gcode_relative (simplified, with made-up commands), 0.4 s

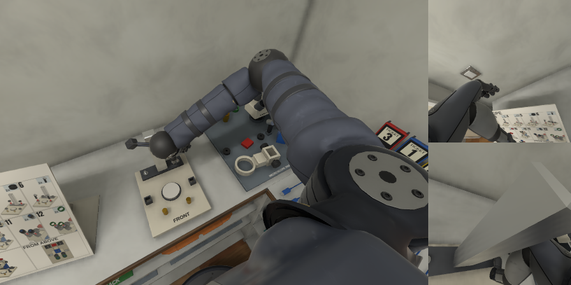R 517 -214 59, 0 0 -100, 72 -69 0, 12, tips 17 28 106, 17 66 108, 6 43 74, -10 41 66, -21 39 60. L 550 200 443, 0 0 -100, -100 0 0, 96, tips 15 12 123, 21 -106 124, 4 -106 125, -13 -107 122, -28 -104 102. Base. Head -40 50. Camera 109 -49 644, 49 -41 -77, -64 -76 0

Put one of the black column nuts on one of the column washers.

T1 G91 G1 X0.2 Y0.0 Z66.3 A0.1 B-0.1 C0.0 S11.8
